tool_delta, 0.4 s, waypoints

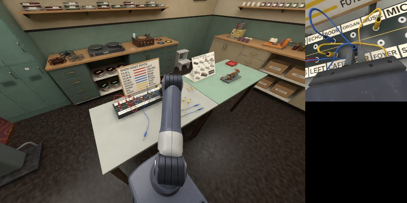R 46 693 796, -34 76 55, 86 0 52, 12. Base. Head -31 45. Camera 761, 0 71 71, 100 0 0

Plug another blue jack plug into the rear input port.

R501500500500499500514 B500500500
